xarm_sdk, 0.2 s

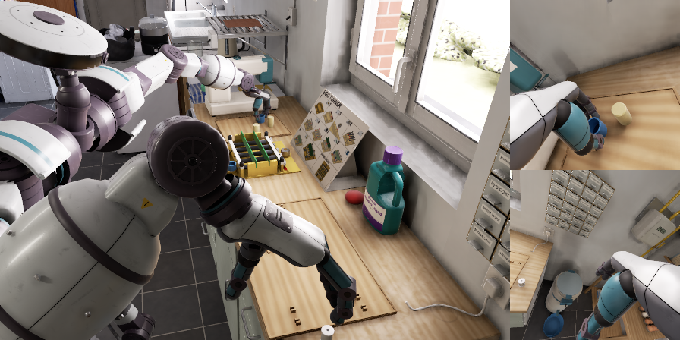R 622 -423 478, 0 0 -100, 100 0 0, 119, tips 21 -14 152, 30 130 154, 6 130 155. L 355 1128 43, 0 0 -100, -52 -85 -1, 32, tips 21 -30 153, 30 -82 155, 6 -82 154. Base. Camera 644 -823 922, -14 84 -52, 99 17 1
right.set_servo_cartesian([622.0, -423.2, 478.1, -179.9, -0.2, 90.0])
right.set_gripper_position(850)
right.move_thumb(21.3, -13.5, 151.9)
right.move_index(29.9, 129.6, 153.6)
right.move_middle(5.8, 130.3, 154.5)
left.set_servo_cartesian([354.6, 1128.4, 42.8, -179.7, 0.0, -31.3])
left.set_gripper_position(227)
left.move_thumb(21.3, -29.5, 153.0)
left.move_index(29.7, -81.8, 154.6)
left.move_middle(6.1, -81.5, 154.3)
base.move(0.0, 0.0, 0.0)

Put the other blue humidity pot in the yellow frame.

right.set_servo_cartesian([621.9, -423.3, 478.2, -179.9, -0.2, 90.0])
right.move_thumb(21.3, -13.4, 152.0)
right.move_index(30.0, 129.5, 153.6)
right.move_middle(5.7, 130.2, 154.5)
left.set_servo_cartesian([354.2, 1125.9, 60.8, -179.7, -0.3, -31.5])
left.set_gripper_position(117)
left.move_thumb(22.3, -41.9, 150.9)
left.move_index(29.4, -73.2, 152.6)
left.move_middle(6.1, -77.9, 153.3)
base.move(0.0, -0.1, 0.0)
